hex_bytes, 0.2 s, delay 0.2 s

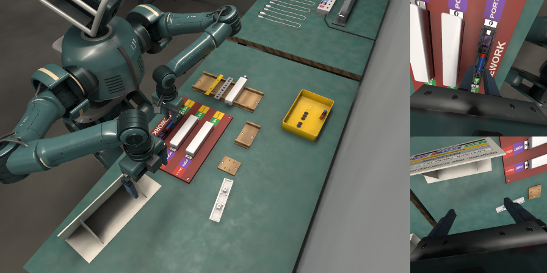R -156 688 394, 0 100 0, 56 0 83, 110. L -141 859 751, 0 100 1, -87 0 49, 23. Base. Camera 1682, -1 79 61, 100 1 0

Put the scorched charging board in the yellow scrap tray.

80080080080080080000084980A7FE800800800CA3800800800
